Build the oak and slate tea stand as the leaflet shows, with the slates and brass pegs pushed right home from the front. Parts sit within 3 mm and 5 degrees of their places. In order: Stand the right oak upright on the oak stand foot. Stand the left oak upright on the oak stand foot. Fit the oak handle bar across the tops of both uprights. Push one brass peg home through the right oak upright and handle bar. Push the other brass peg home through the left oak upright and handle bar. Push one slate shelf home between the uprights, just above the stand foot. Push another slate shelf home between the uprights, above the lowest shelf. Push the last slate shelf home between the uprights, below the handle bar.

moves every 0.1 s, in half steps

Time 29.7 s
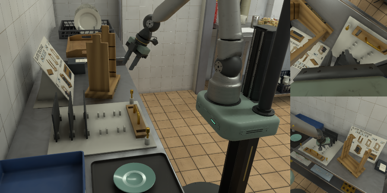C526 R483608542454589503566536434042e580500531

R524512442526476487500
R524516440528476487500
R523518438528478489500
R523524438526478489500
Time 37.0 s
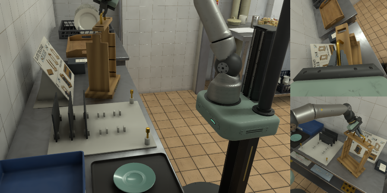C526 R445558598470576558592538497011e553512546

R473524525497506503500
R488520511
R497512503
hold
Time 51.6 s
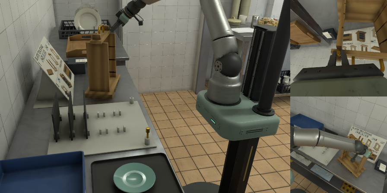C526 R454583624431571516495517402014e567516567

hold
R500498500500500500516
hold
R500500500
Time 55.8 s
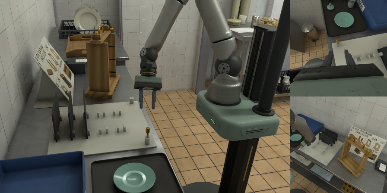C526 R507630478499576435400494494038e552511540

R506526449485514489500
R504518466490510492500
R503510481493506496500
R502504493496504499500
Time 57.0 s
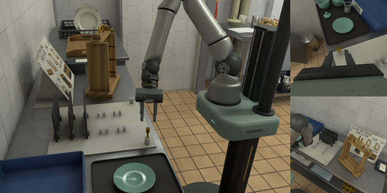C526 R508637468498569428400500503038e541520547

R498524476
R499526471
R500524475
R500518484
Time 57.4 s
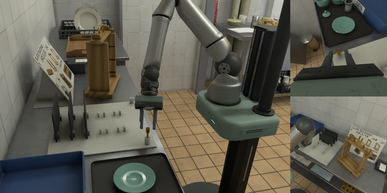C526 R508643462498569428400500503038e534526549

R499510490
R499504494
R500502498
hold
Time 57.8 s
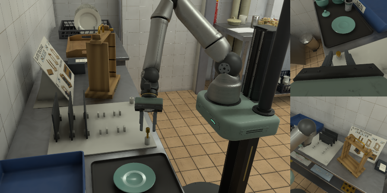C526 R508644461498569428400500503038e532529550

hold
R500500500500500500462
hold
hold
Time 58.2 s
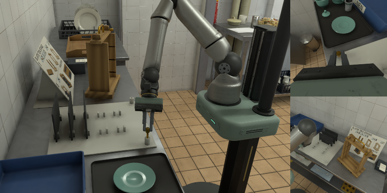C526 R508644461498569428400500503014e532529550

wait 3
R500494500
R500488500
R500478500
R500466500
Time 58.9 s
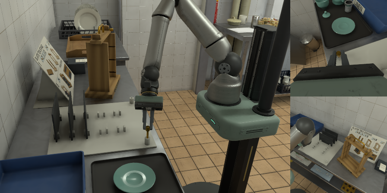C526 R508641461498570428400500503014e534526548

R500454500
R500448502502498501500
R498446509505494505500
R498448517509490510500
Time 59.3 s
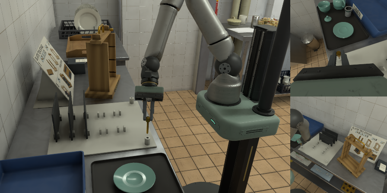C526 R508630462498571430400498501014e546514539

R495452530514486515500
R494454541520484520500
R491456552520482522500
R489460561520480524500
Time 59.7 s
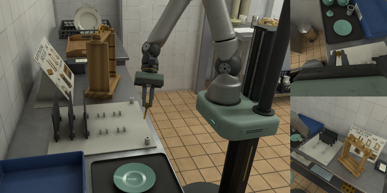C526 R507620471495579439402484488014e563504530

R486462567522480523500
R485462572522480523500
R484462576522482523500
R483462581523482525500
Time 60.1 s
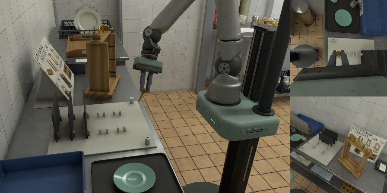C526 R503611487488587452409471470014e577500523

R483464581523480525500
R482464583520480524500
R481464585520482524500
R481464587522482523500
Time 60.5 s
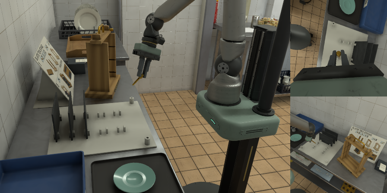C526 R500603505477590464421461452014e587499518

R481466587522482523500
R477466588523480525500
R477466588523480525500
R477468588522482523500
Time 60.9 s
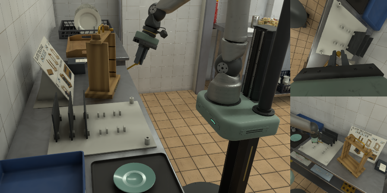C526 R495596524465590475438458434014e591499516

R475470589520482524500
R473468587520480524500
R472470586522480523500
R469472582522480523500
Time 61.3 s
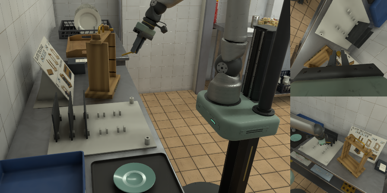C526 R490589541454587482454459421014e591499519

R467476581522480523500
R464478577522480523500
R462482570522480523500
R458486560522480523500
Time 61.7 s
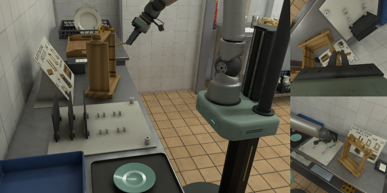C526 R482584560441580489476469408014e586499524

R453492549522480521500
R450496540521482517500
R455498526516486514500
R461500516511490510500e481506530
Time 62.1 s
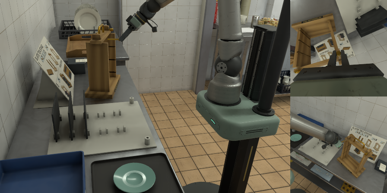C526 R471583569432573491492480402014e580500531

R473500507505496505500
R484500504
R493500498500498502500
hold
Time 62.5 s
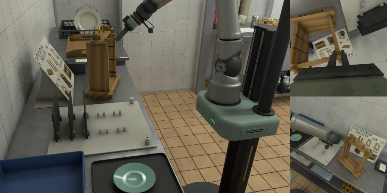C526 R467583570430571492494483402014e578501534

hold
hold
hold
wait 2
R498498499
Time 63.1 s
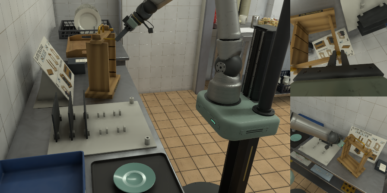C526 R467583570430571491495483402014e578501534

R494498500
R490500501
R486500502
R484500500
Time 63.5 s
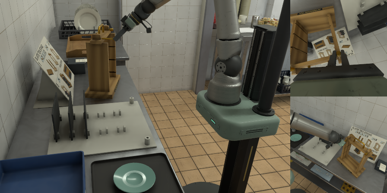C526 R465583570430571491495483402014e577502535

R480500501
R474500503
R468500502
R461500502
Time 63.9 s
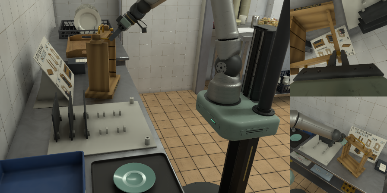C526 R459583571430571491495483402014e573503538

R461500502
R468498502
R476498502
R486500502
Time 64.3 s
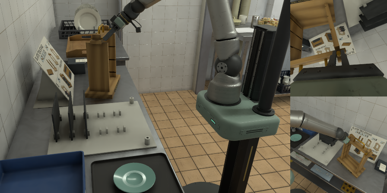C526 R452583571430571491495483402014e568505541

R494500500
hold
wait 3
R500500500
R498500500500500500516
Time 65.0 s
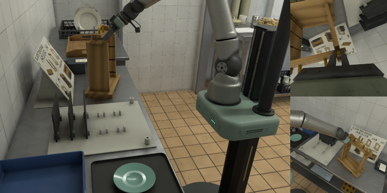C526 R451583571430571491495483402014e567505541

hold
R500500500
hold
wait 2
R506498500
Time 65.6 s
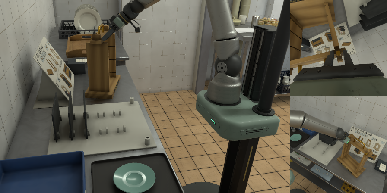C526 R451583571430571491495483402030e567505541

R515494500
R525488500500502498500
R532484498497504495500
R535484493494506491500
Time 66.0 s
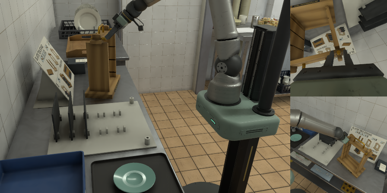C526 R456580571431572491493482402030e571503538

R534488487490510486500
R522498480487514481500
R509506471484518477500
R499514465483520473500
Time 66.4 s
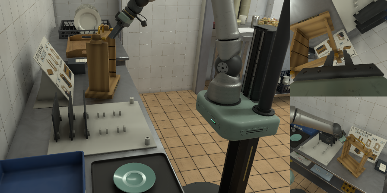C526 R461580567440580491480474405030e572502534

R494516460483520473500
R489520455483520473500
R486524452483520473500
R483526449483520475500
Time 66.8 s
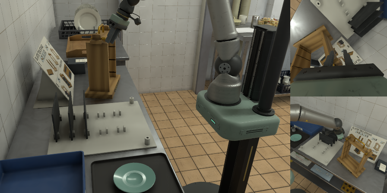C526 R459584557456589488461469414030e566504534

R482528445483520475500
R479530443483520473500
R477534442483518473500
R474536439481518476500
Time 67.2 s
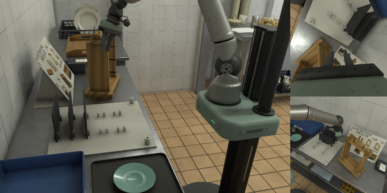C526 R455591545472594481442468425030e555508534

R476536438481520476500
R475536436483520475500
R473538437483520473500
R473540435481518474500
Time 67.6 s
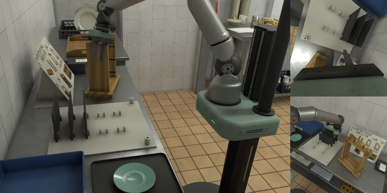C526 R449599531487595472426472439030e542515533

R473542437481518476500e443544504
R477542434481518476500
R477542436481520476500
R479542435481520476500
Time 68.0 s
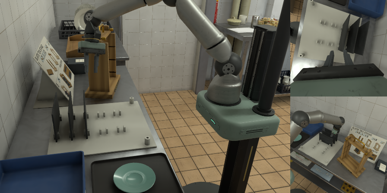C526 R444608517500592460413480454030e529526533

R482544437483518475500
R485544442483518475500
R488544443481518476500
R492538453482516480500
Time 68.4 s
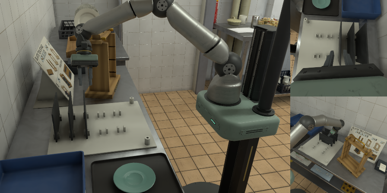C526 R440618503510584447405492469030e519537532

R494530462487514483500
R497518474491510488500
R500512484494506493500
hold
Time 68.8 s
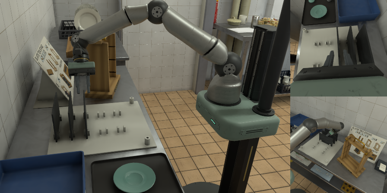C526 R439622497514579441403499476030e515542531

R501502498
R500500500
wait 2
R501504498
R502510491
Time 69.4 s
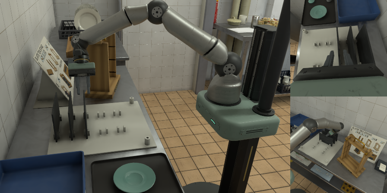C526 R440623497514579440403500477030e515542531

R504520484
R505530478
R506536474
R507538471
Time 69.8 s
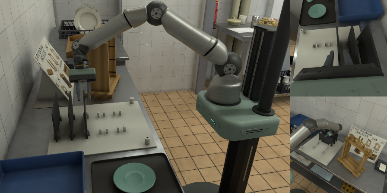C526 R441629492514579440403500477030e514544530

R506532476
R505524480
R503516487
R500508494
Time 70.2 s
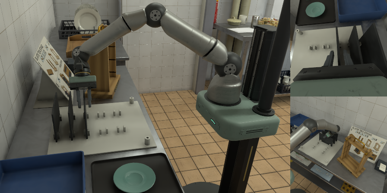C526 R442634488514579440403500477030e513545528

hold
R500500500
R500500500500500500470
hold
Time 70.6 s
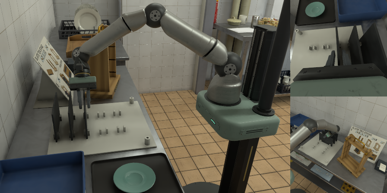C526 R442635487514579440403500477008e513545528

hold
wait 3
R500494500
R500488500
R500476500
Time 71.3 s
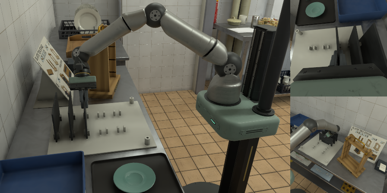C526 R442634487514579440403500477006e513545528

R500466500
R500454502500500502500
R503448505499500504500
R514452513499502511500
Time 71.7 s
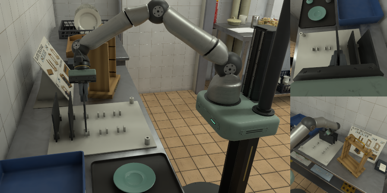C526 R442625488513579440403498477006e516540528

R524460523496504517500
R540470537496506526500
R554482548495508530500
R563492560496508532500
